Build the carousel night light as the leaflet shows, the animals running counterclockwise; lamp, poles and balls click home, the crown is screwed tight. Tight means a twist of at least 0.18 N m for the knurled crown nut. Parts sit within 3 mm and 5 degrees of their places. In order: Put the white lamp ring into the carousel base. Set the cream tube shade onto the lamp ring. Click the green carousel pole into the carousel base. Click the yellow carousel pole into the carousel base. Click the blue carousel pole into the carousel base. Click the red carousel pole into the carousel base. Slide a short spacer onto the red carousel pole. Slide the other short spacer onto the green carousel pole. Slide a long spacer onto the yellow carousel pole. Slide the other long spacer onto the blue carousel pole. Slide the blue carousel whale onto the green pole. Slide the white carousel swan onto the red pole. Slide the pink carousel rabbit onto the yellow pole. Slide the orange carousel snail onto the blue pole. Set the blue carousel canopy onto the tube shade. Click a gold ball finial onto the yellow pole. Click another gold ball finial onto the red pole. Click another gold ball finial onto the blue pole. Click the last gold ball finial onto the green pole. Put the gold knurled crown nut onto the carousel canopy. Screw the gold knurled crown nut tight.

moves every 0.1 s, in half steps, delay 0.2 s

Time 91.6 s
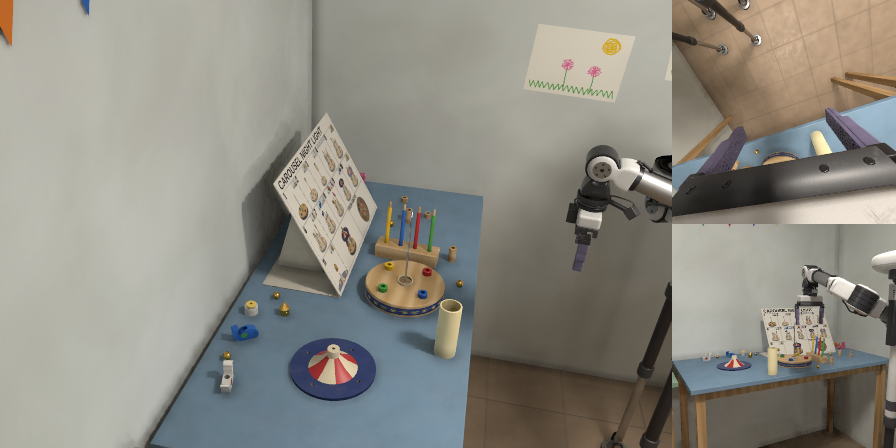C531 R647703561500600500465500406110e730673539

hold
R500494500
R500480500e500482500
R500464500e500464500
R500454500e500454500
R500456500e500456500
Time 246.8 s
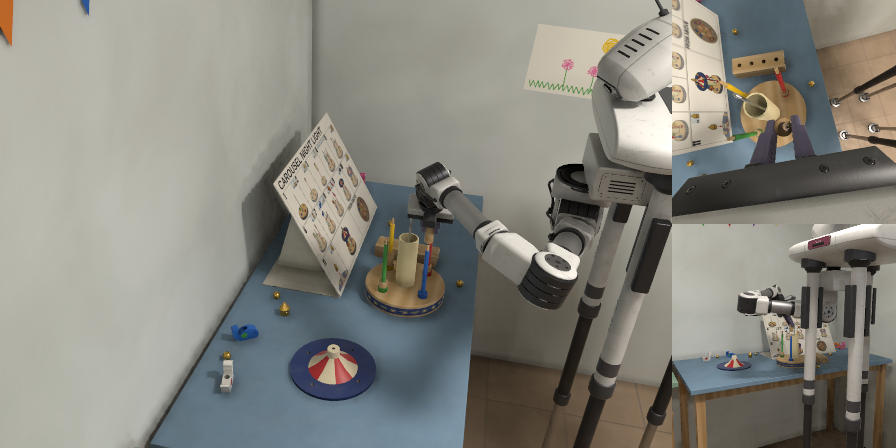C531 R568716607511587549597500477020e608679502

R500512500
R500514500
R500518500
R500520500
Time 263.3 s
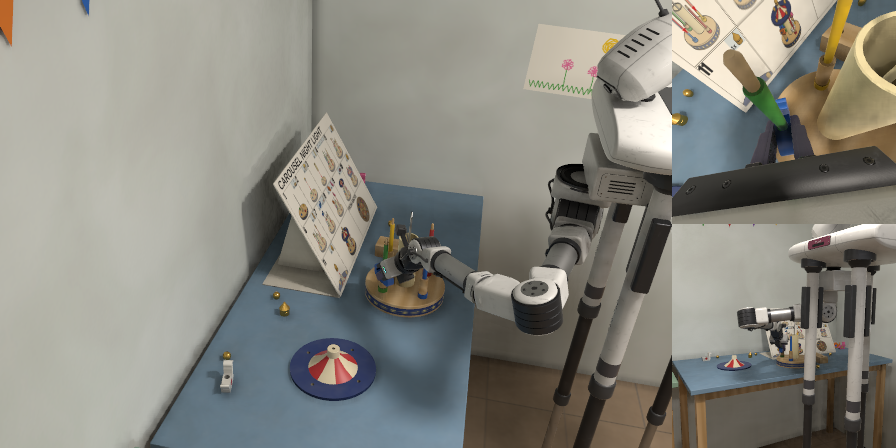C531 R540757613464574558585500553019e606696503

hold
hold
R501502499
R501504499500500500513
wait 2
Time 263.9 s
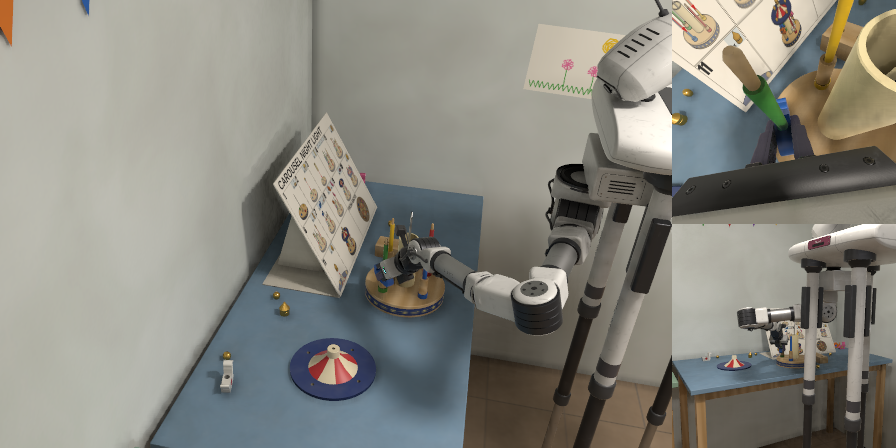C531 R540757613464574558585500553019e606696503

hold
hold
R500498500
R501496499
R505490493
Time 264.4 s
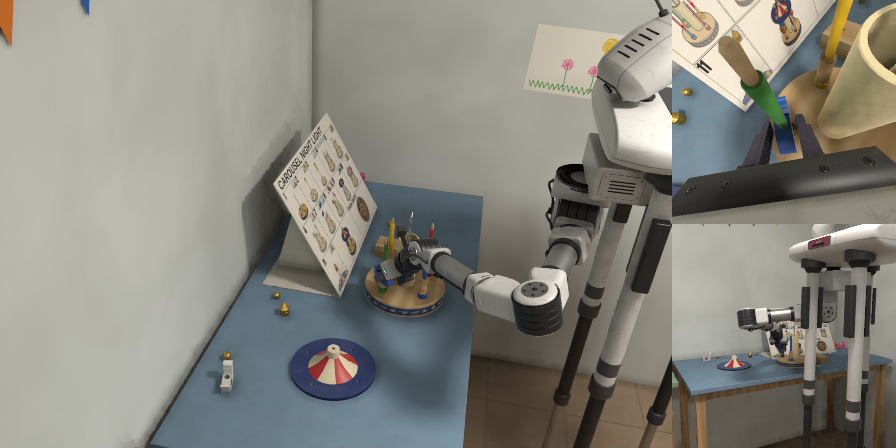C531 R540758613464574558585500553032e606696503

R508482488
R511466479
R515450475
R515438475
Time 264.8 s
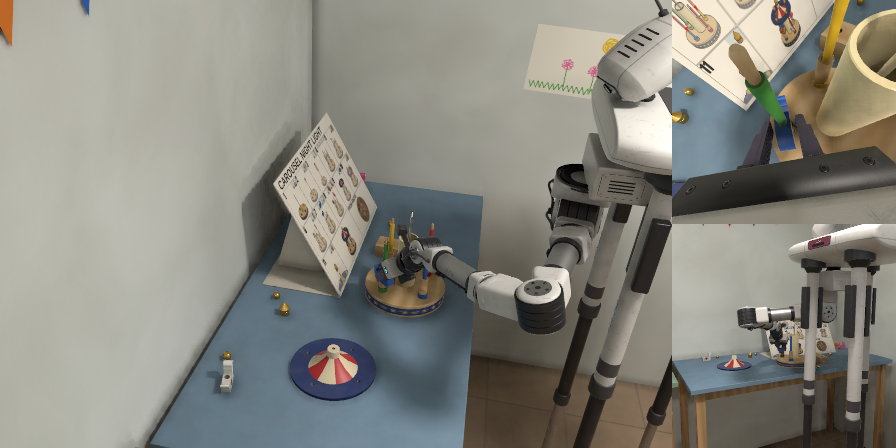C531 R541756611464574557585500553032e608694502

R512428481e530440486
R508418488e525442491
R503412495
R501414499500500500500
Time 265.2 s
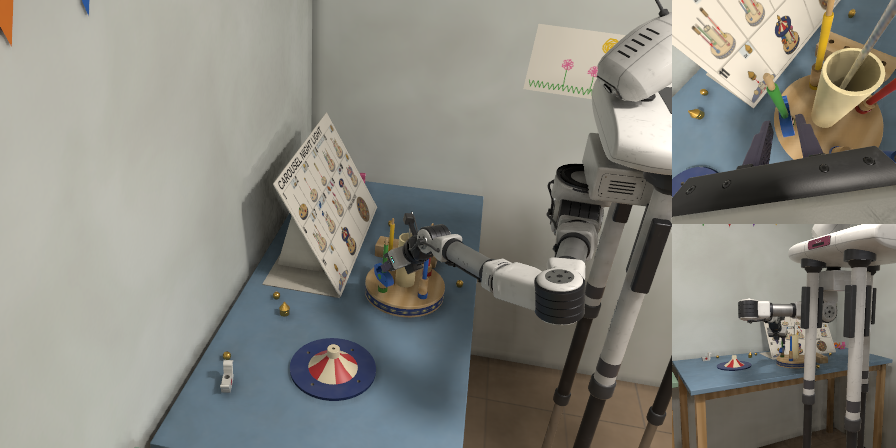C531 R544743607464574557585500553032e614684499

R500418500
R500436500
R499458501
R499478501
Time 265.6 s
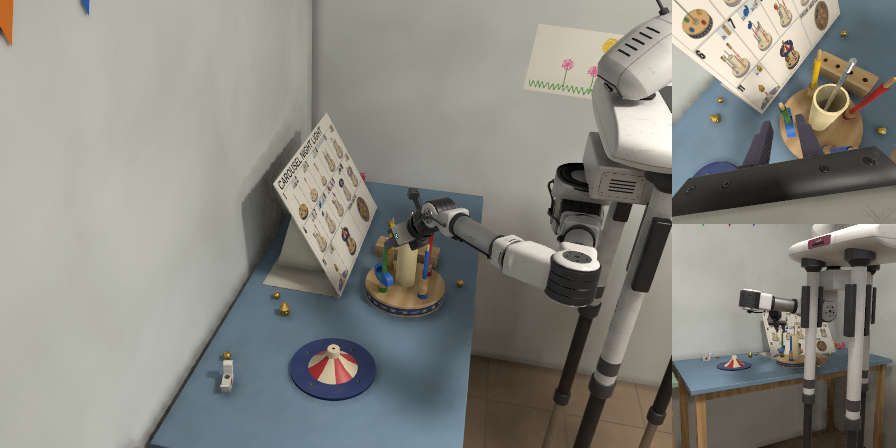C531 R545724606464574557585500553032e618674499

R499490501
R500496500
hold
hold
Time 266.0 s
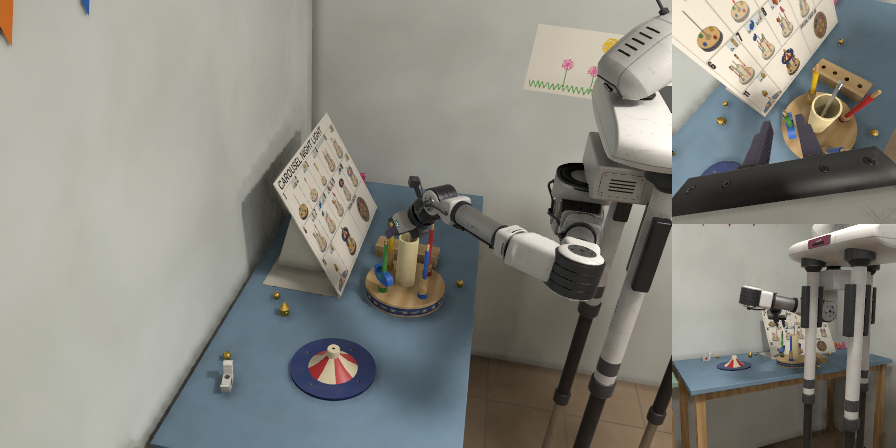C531 R545718606464574557585500553032e618671499

hold
B500501500
B501505500
B503511500
B505517500
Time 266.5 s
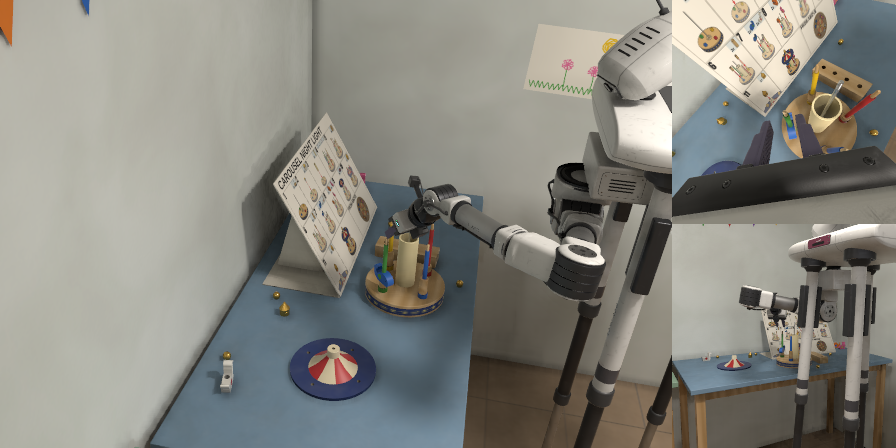C531 R545718606464574557585500553032e618671499

B506522500
B507527500
B508531500
B509534500
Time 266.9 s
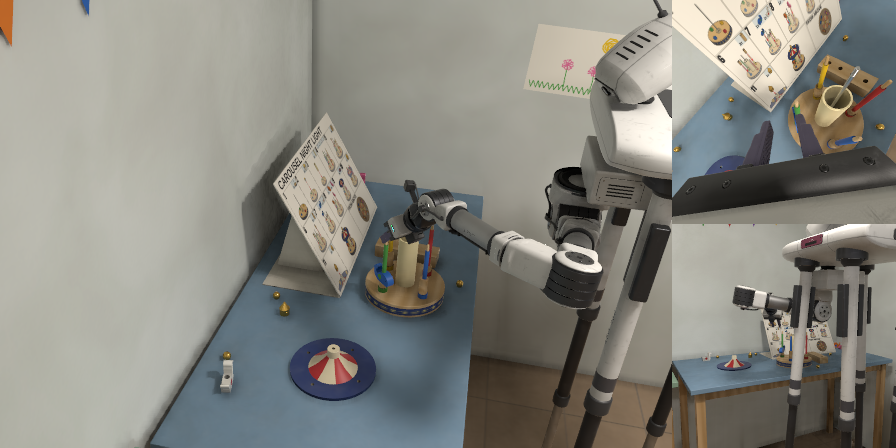C531 R542718600464574557585500553032e615671493

B510537500
B510540500
B511542499
B511543499
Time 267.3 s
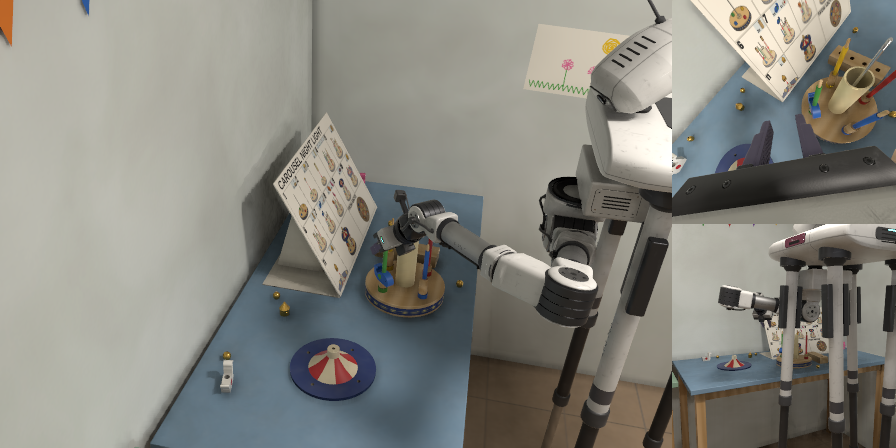C531 R534718585464574557585500553032e608671480

B511543500
B511542500
B511540500
B510538500
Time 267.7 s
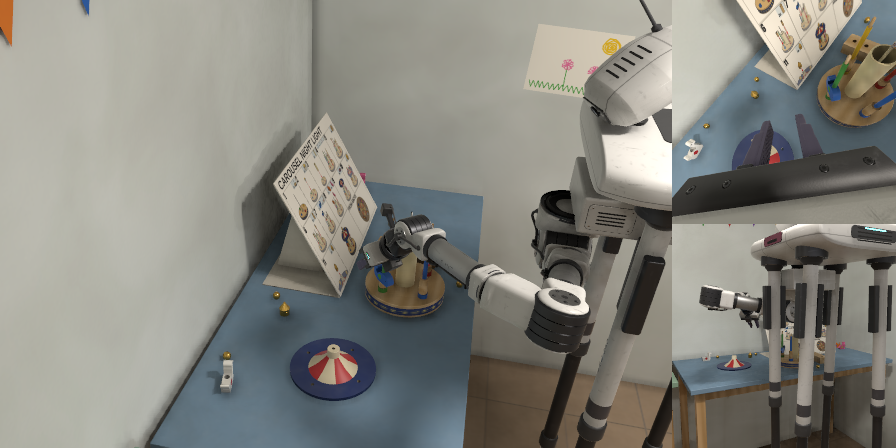C531 R525718568464574557585500553032e599672463

B509535500
B508532500
B507528500
B506523500
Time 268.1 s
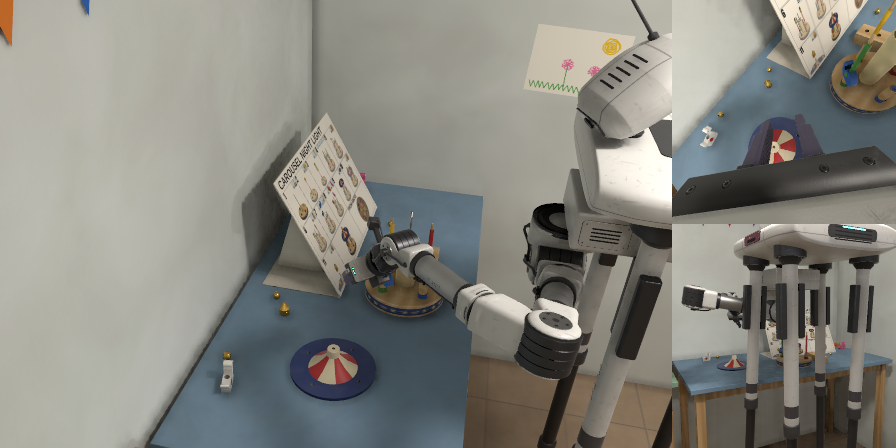C531 R517718553464574557585500553032e591672448

B505517500
B503512500
B502506500
hold
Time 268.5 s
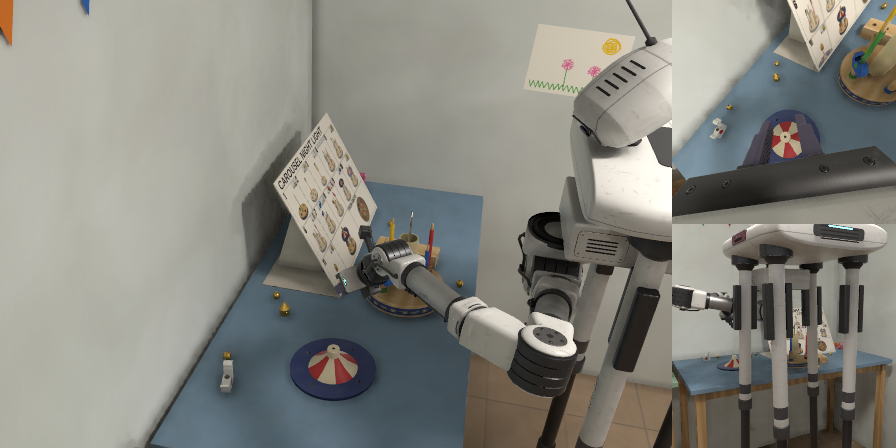C531 R512718545464574557585500553032e586672439

hold
hold
hold
hold
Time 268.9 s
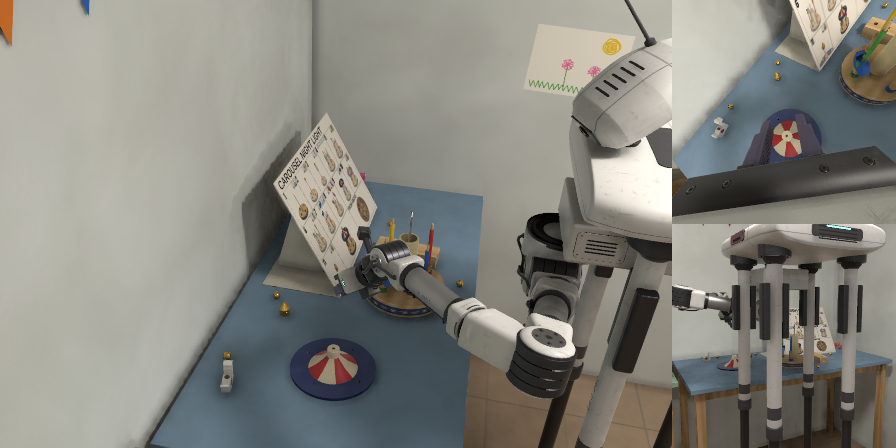C531 R512718545464574557585500553032e585672437

R497502500
R494504500500502500510
R483510496500504500500
R469518493499506499500
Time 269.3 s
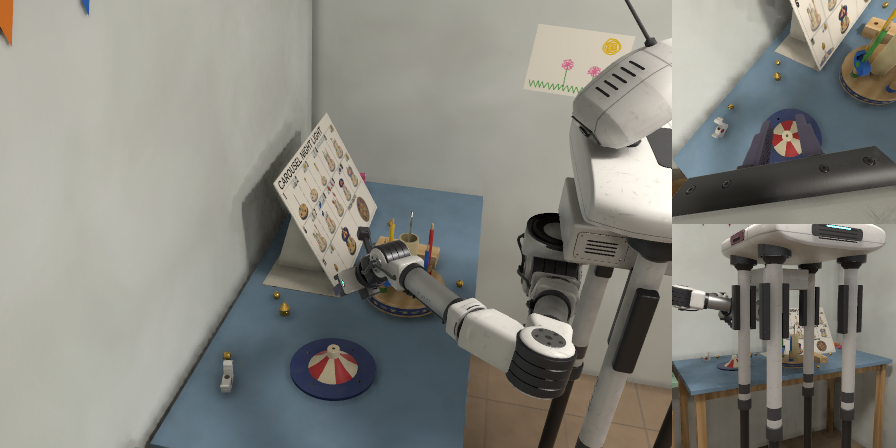C531 R512718544464574557585500553032e585672437

R454530490496510498500
R441538488496514498500
R430542485497518500500
R423546483497518500500
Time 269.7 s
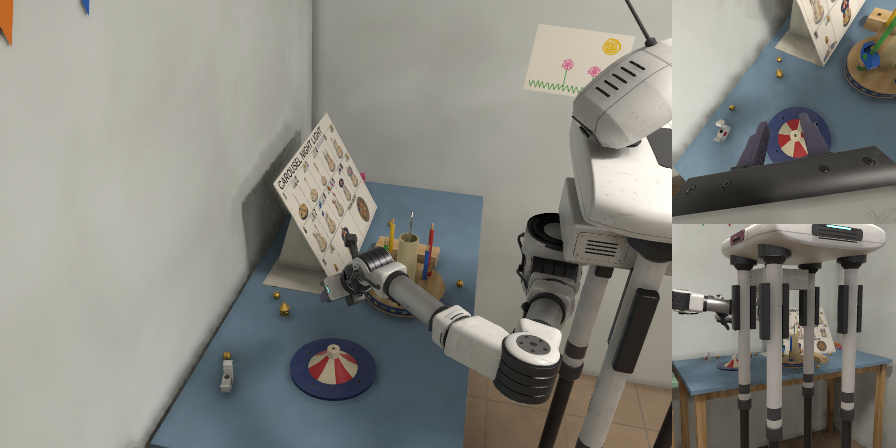C531 R504723543469575558588500547042e580676438

R417552483496518498500
R415554483495520497500
R415552483494520500500
R417550483494520500500
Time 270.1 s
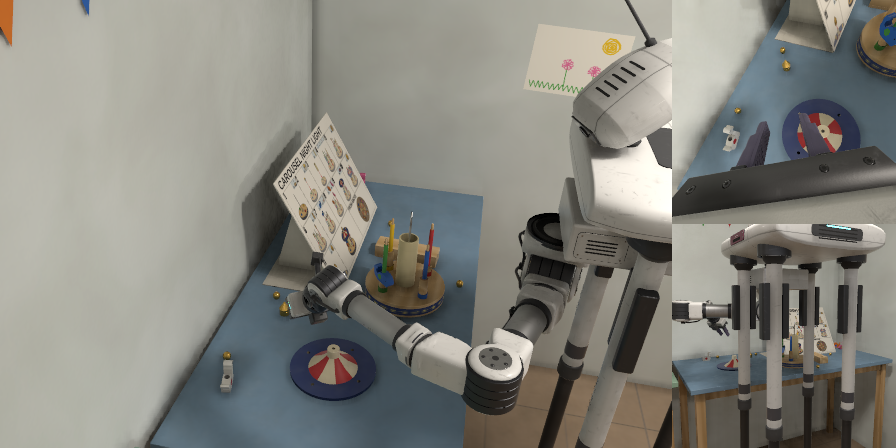C531 R487733539478577560594500534042e569687443

R416552481494520500500
R413552481494520500500
R415552483496518501500
R419550482496518501500
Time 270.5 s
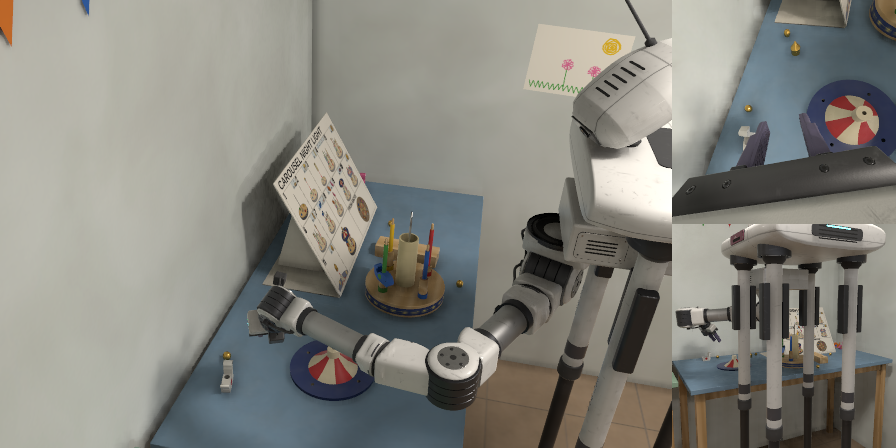C531 R469744535489579560598500519042e556695454

R426544483494516503500
R433538485494514503500
R447530489496510501500
R461524492497508500500
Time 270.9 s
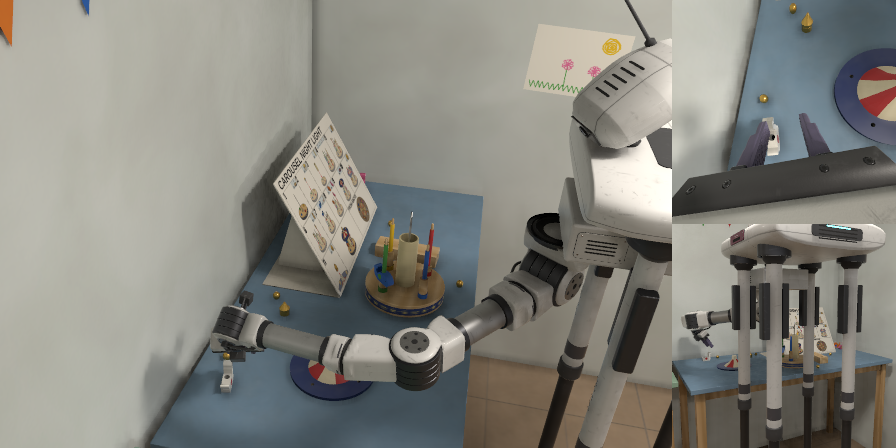C531 R453755531497581559600500505042e542701470

R476514494
R489504497499502501500
R496500498
hold
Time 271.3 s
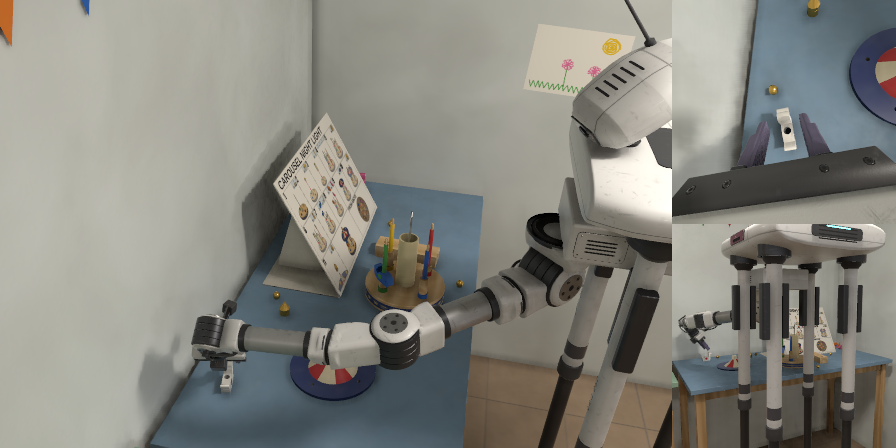C531 R446759530500581558600499500042e535702484

hold
hold
hold
R499502499
R499508499
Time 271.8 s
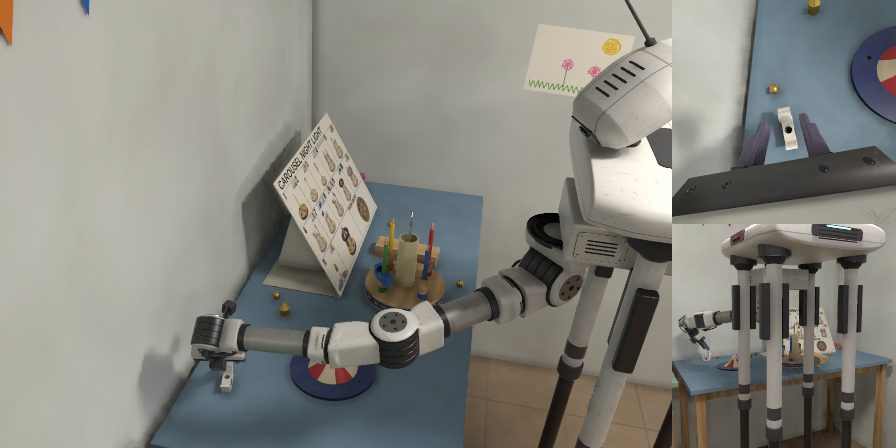C531 R445759530500582558600500500042e534702485

R500522500499502499500
R500534500
R500540500500502500500
R500542497
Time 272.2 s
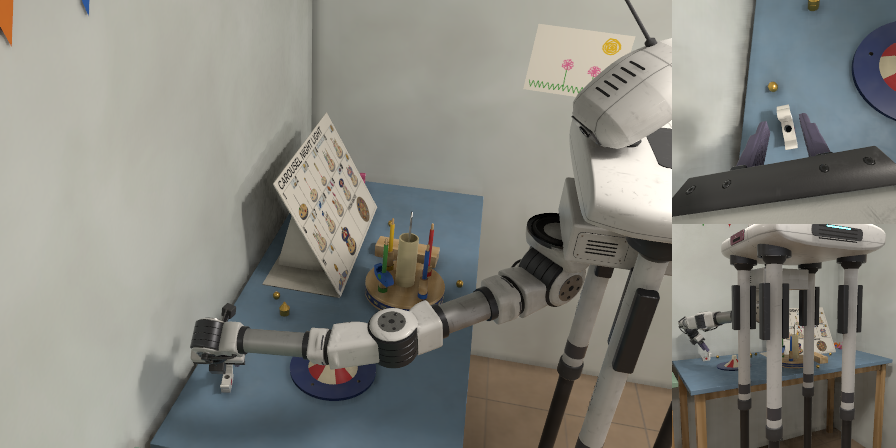C531 R445762530501582557600500499042e534703486

R500542500
R500540500
R500532500
R500522500
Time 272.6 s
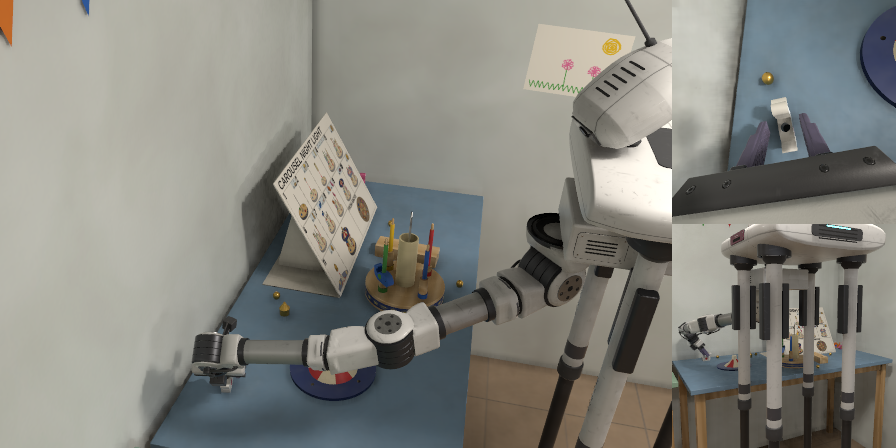C531 R445770529501582558600500498042e533707490

R500510500
R500504500
hold
hold
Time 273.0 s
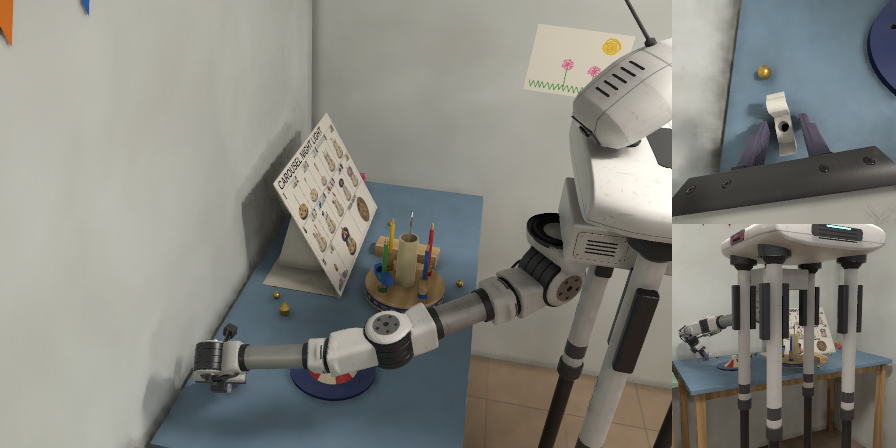C531 R445775529501582558600500498042e533709492

R500500500500500500460
R500500500500500500460
R500500500500500500460
R500500500500500500460
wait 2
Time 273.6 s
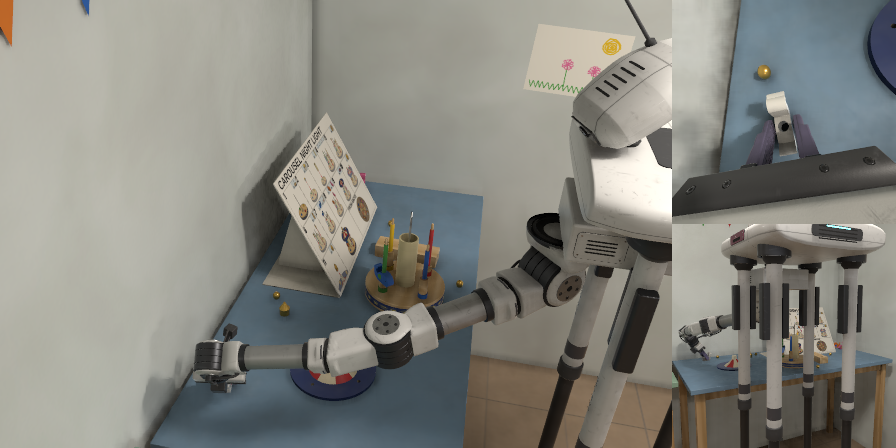C531 R445775529501582558600500498020e533709493

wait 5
R500496500
R500490500
R503480500
R508468506
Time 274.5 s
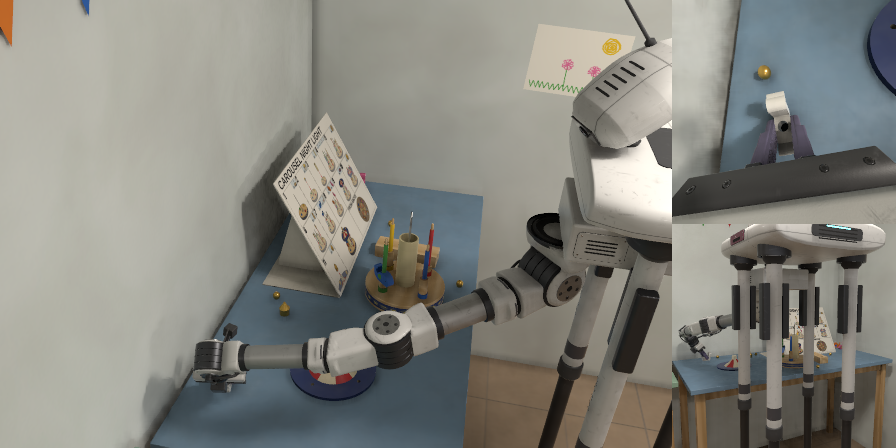C531 R445775530501582558600500498019e533709492

R514454512500498500500
R527440521500496500500
R538428530500494500500
R548420538501494499500
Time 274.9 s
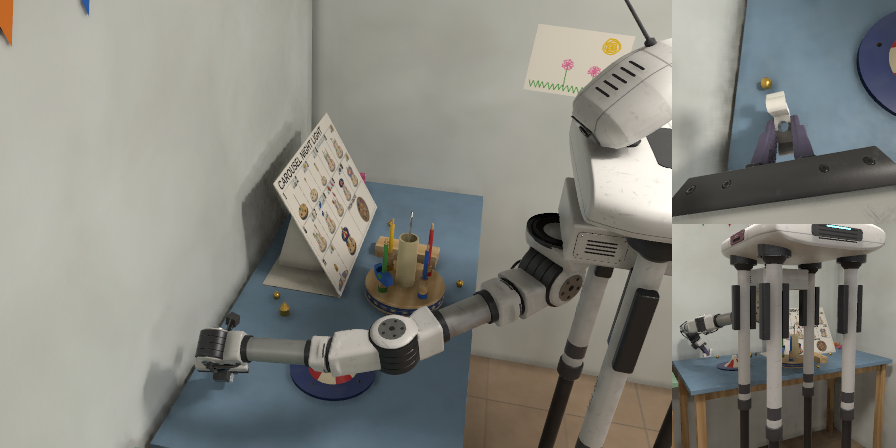C531 R447767531500582557600500499019e535706486

R553416541501494499500
R556414544501494499500
R557414546501494499500
R553418544501494499500
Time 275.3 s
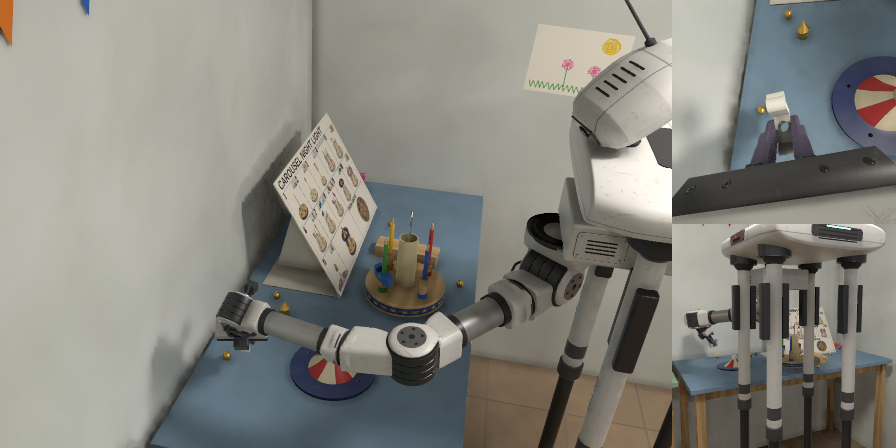C531 R458750539497582557600500504019e541699472

R552420542501494499500e515446475
R553418544500494500500e515442481
R556416544500492500500
R557416546501492499500
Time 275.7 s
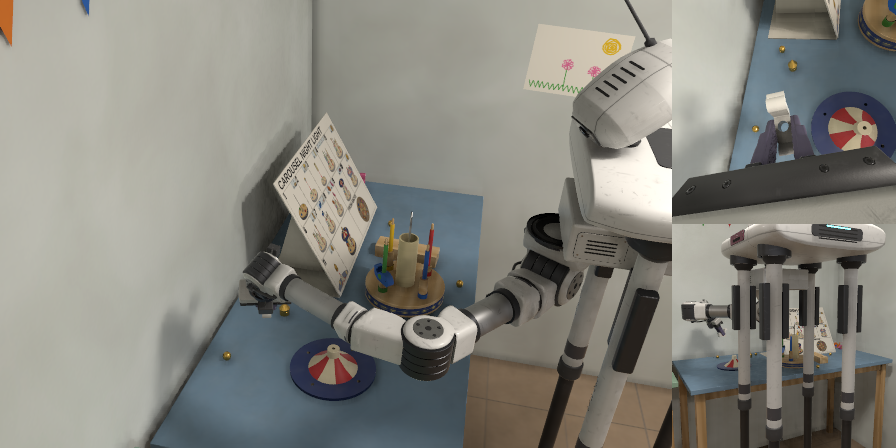C531 R469732549495582557600500510019e545689464

R556416544501494499500
R558424547500494500500
R561432550500492500500
R568450555501492499500
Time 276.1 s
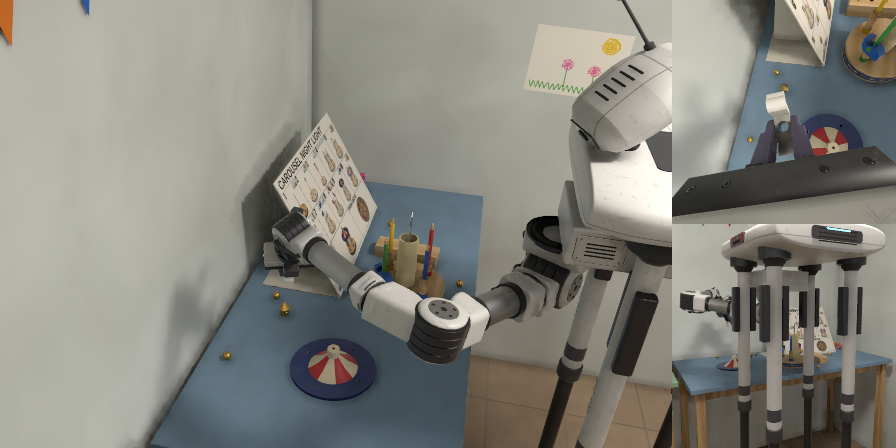C531 R481715559491582557599500515019e549677462

R572466559501492499500
R575482559500490500500
R576490561500490500500
R580496562500490500500e498456518
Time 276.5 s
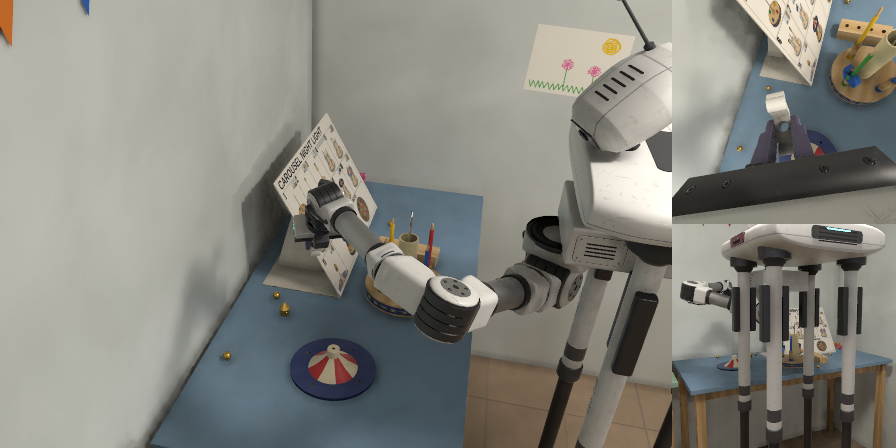C531 R496705571487582556598500522019e551666462

R584500567501490499500e486478521
R586502568501488499500e476494530
R586502568500488500500e469502541
R586500568500490500500e462504550
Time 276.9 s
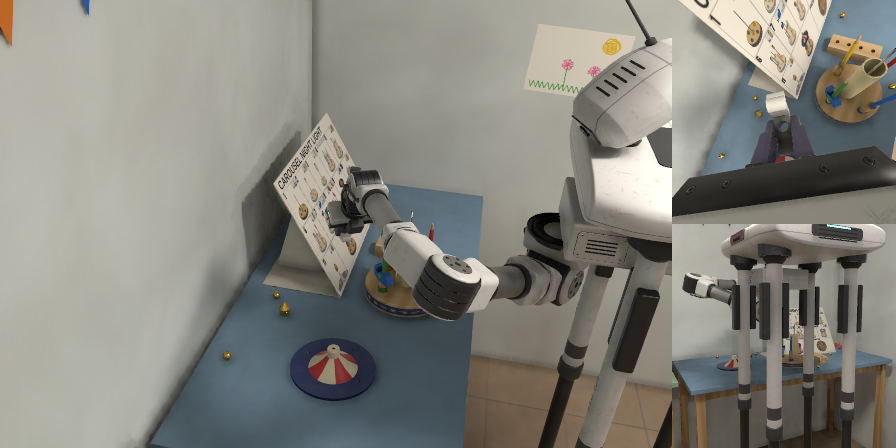C531 R513704585483582555595500530019e551657466

R586500568500490500500e463494560
R582500564501488499500e462496569
R580500562501488499500e463496579
R582500564500490500500e458502591
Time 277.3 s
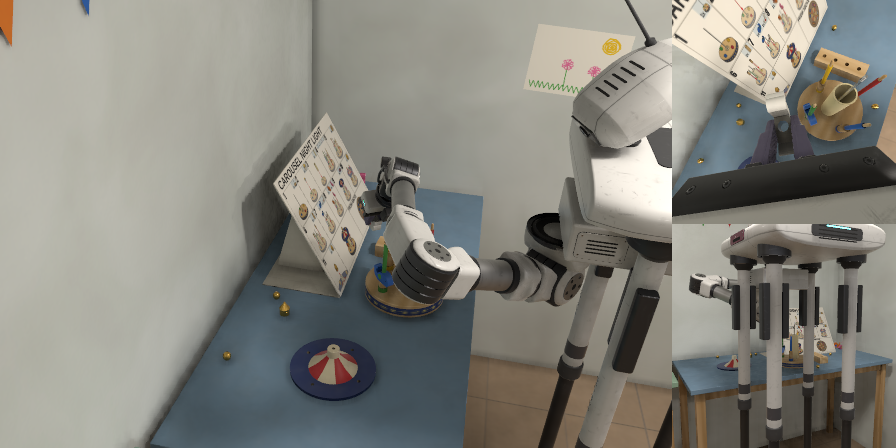C531 R531704599478582553593501538019e544657476

R584500567499490499500e456510607
R584502567500488500500e464506616
R582504564500488500500e480492618
R573514558500490500500e484506617
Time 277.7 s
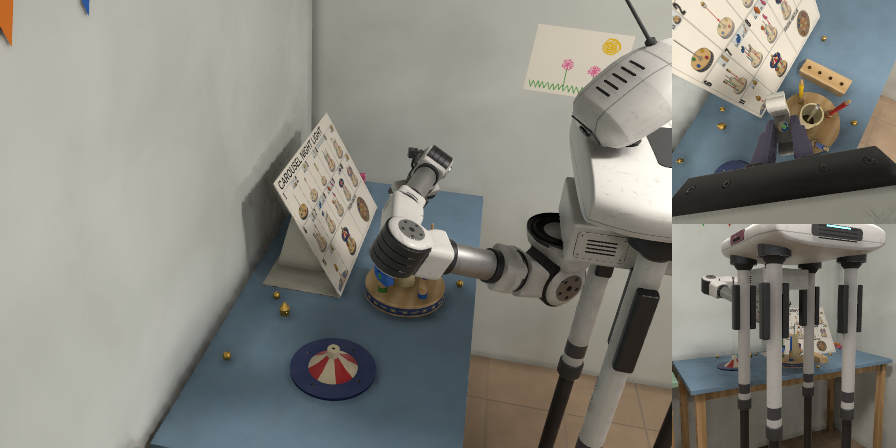C531 R547704612475582551590500544019e535657496

R561526550500492500500e487516603
R543542536501494499500e493518576
R527550521
R514548509
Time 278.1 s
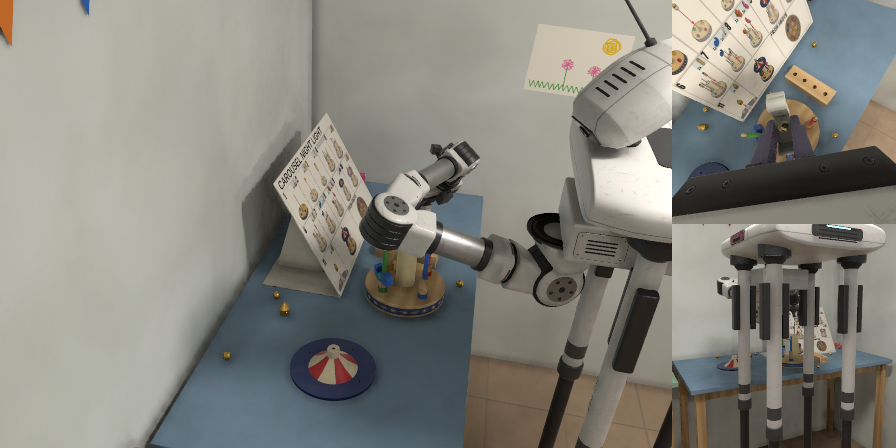C531 R563708626470582549586500552019e531659520

R507542502500500500500
R503528500
R501514501
hold
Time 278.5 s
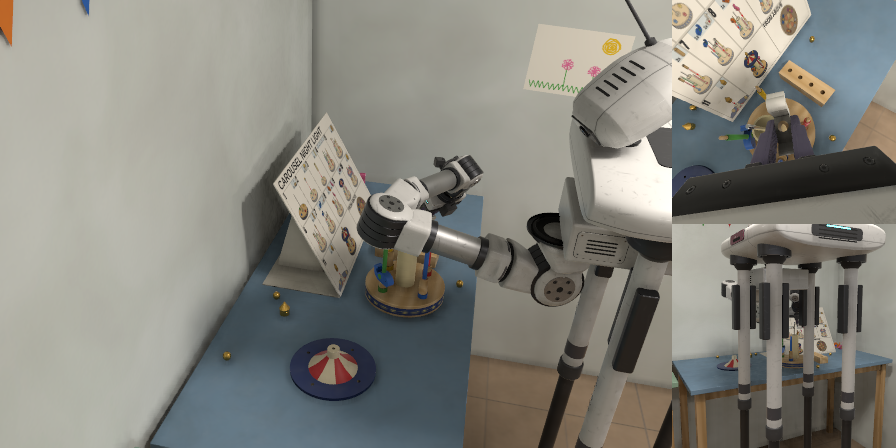C531 R566717627470582549585500552019e530662527

hold
R499500499
hold
R500500500
hold
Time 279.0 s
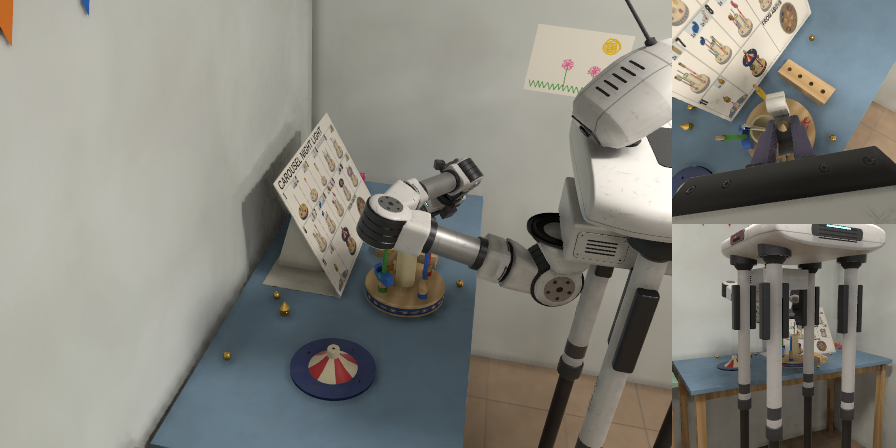C531 R566719628470582549585500552019e529663527

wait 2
R503500503
R507502507
R514504512499498501500
R519504518
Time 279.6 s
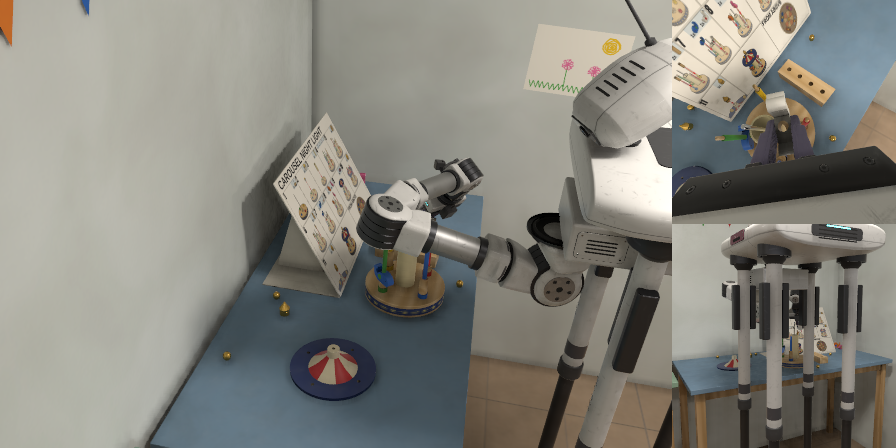C531 R567719628470582549585500552019e529663528

R524506524
R523508522500498500500
R518508517
R512508511
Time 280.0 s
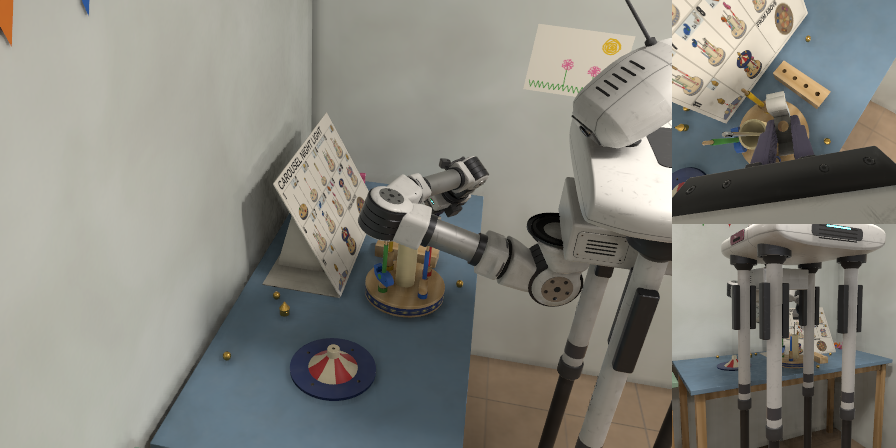C531 R570720632469582548585501553019e531663535

R507510505
R501510501
R500512500
R500514500
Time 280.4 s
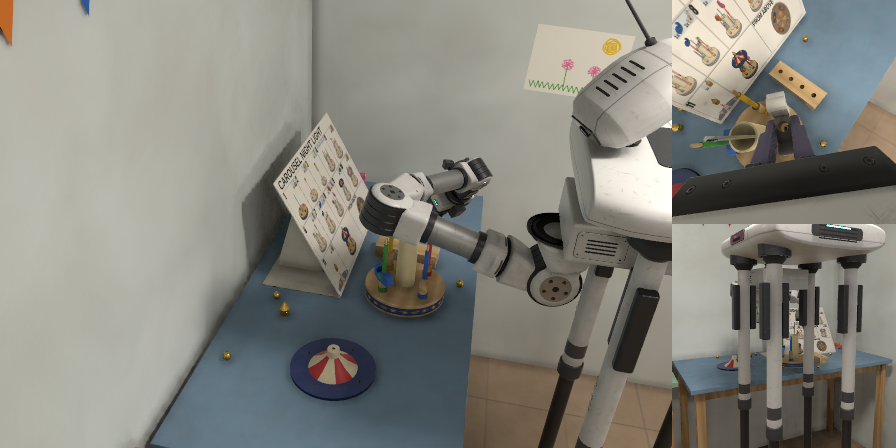C531 R573722634469582548584501554019e531663540

R501516499
R501520499
R500522500
R500520500
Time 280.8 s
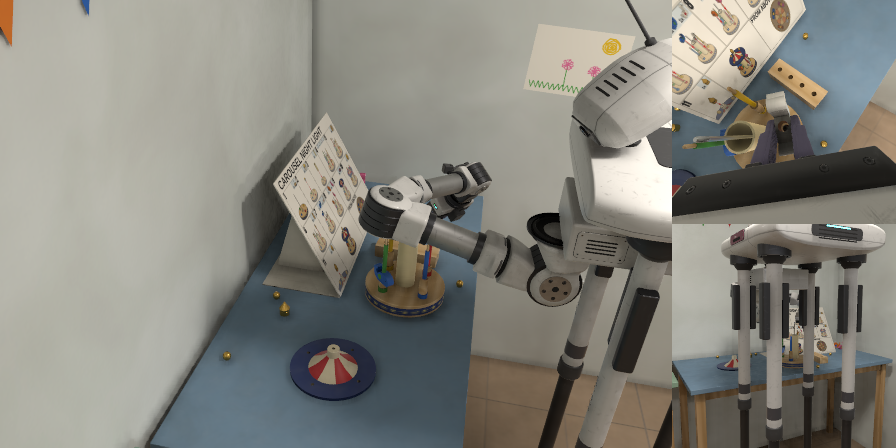C531 R573726634469582548584501554019e531665540

R499514499
R499508499
hold
hold
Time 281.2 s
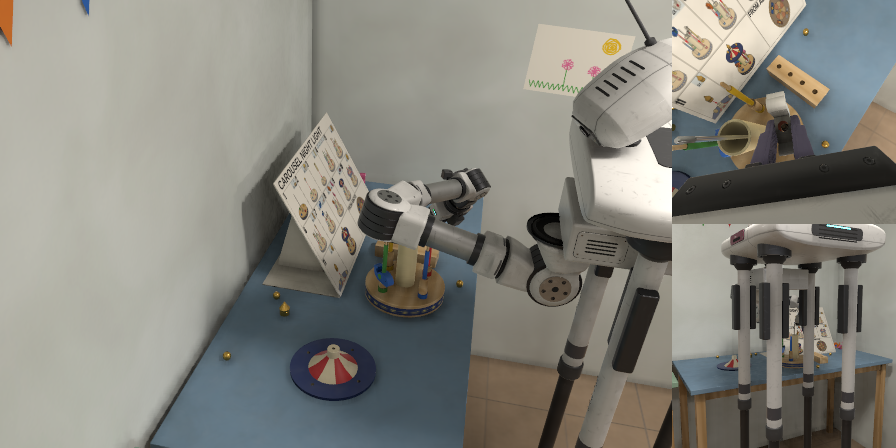C531 R573729634469582548584501554019e531667541

hold
R501504501
R500510500
R500526500
R500540500
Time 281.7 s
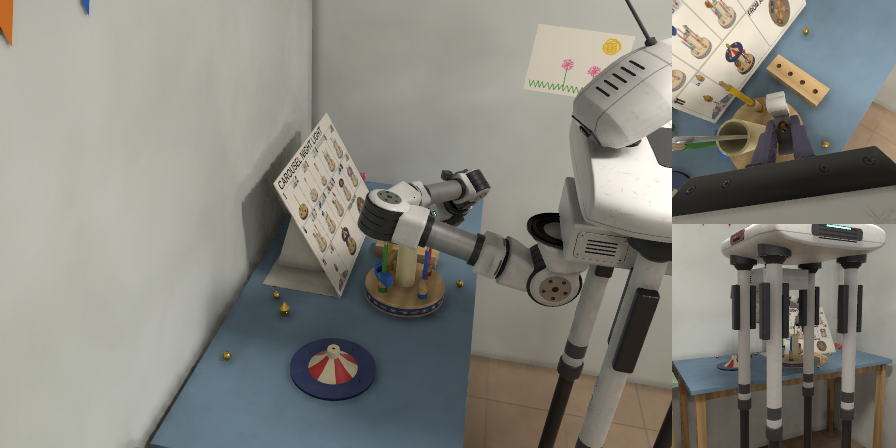C531 R573730634469582548584500554019e530667541

R500556500
R499566499
R499572499
R499570499e499536511
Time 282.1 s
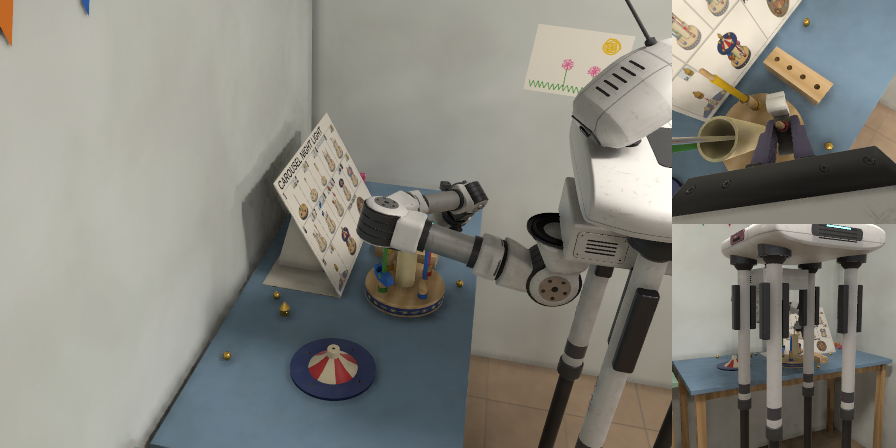C531 R573740634469582548584501554019e530672542

R499560499e501530510
R499548499e502524511
R499532499e501520507
R499522499
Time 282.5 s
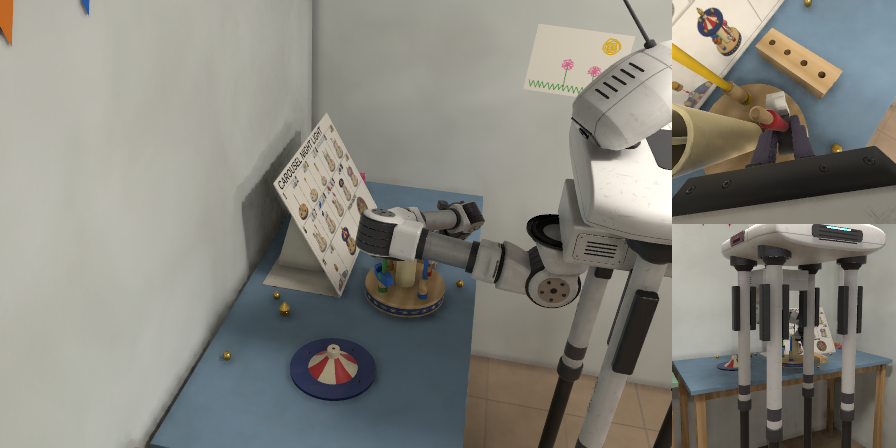C531 R573754634469582548584500554019e529680545

R499514499
hold
hold
R499502499
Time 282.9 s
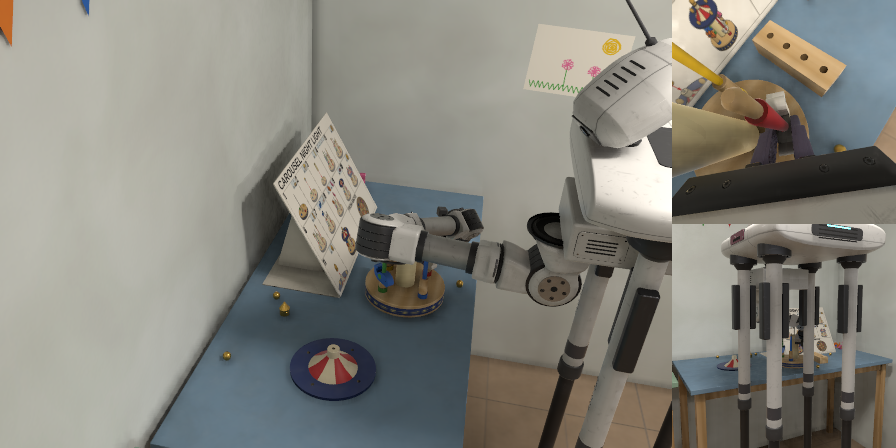C531 R573757634469581549584500554019e529683545

R499500499497500500513
hold
hold
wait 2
R500498500
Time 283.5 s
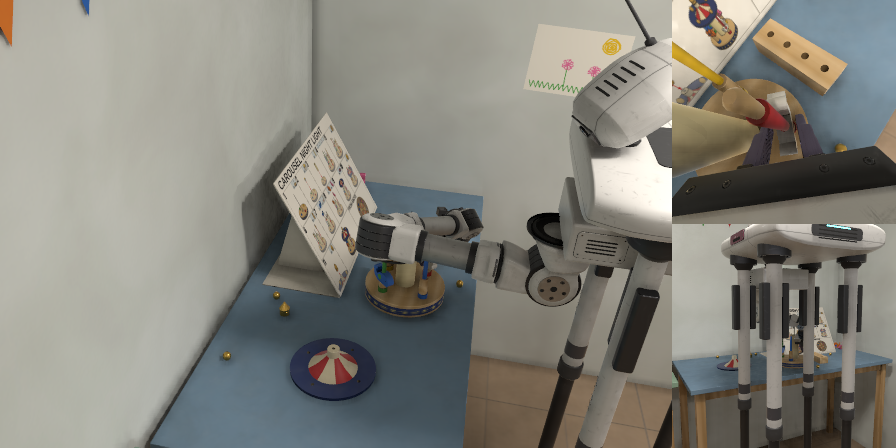C531 R572757634469582548584501554032e529683545

R501494499
R506486492
R509478486
R514466479
R517454474
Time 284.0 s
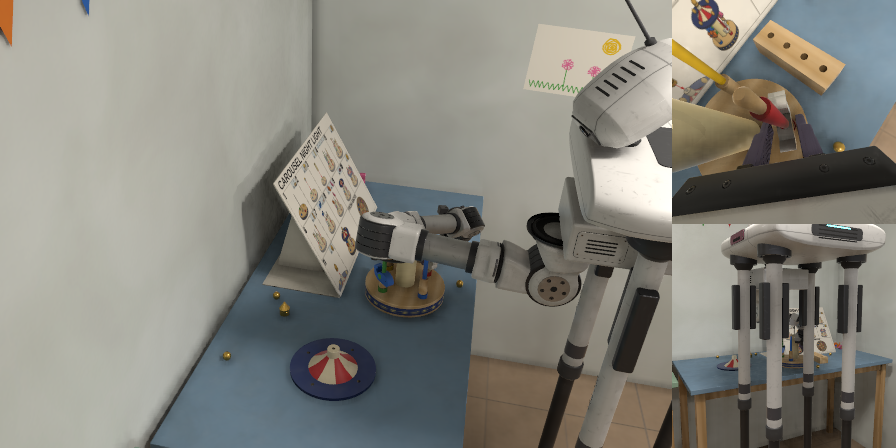C531 R573755633469582548584501554032e529682545

R517444468
R516436467500500500510e501456477
R507430472e502450472
R497426479
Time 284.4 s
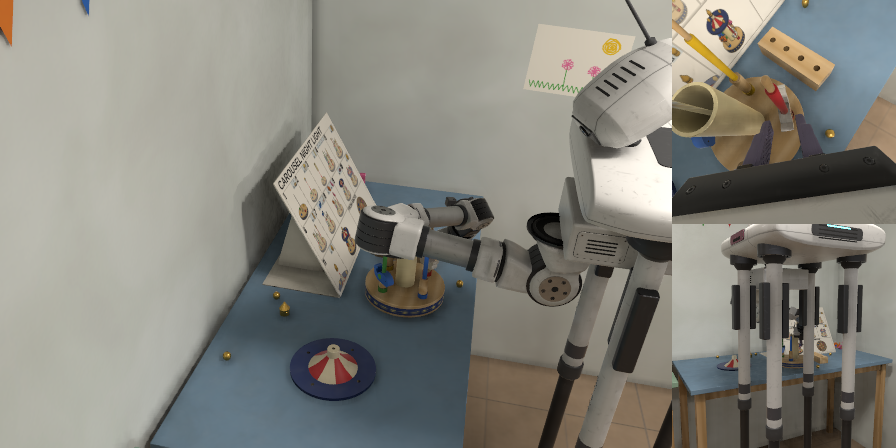C531 R577745627469582548584501554032e529677542

R481420485
R468412488
R459410494
R456414496
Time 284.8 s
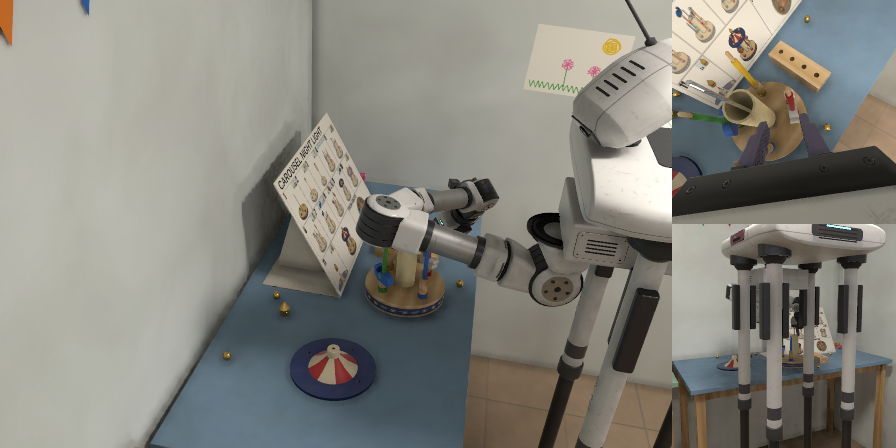C531 R575728622469582548584501554042e529666534

R449418497
R442426498
R432444496
R425466495
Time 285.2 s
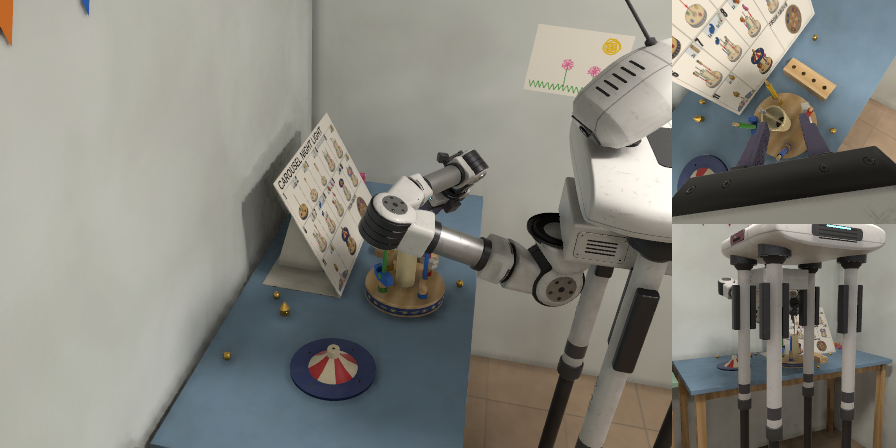C531 R566712621469582548584501554042e530659521

R414490494
R405508494
R410520495
R422524494
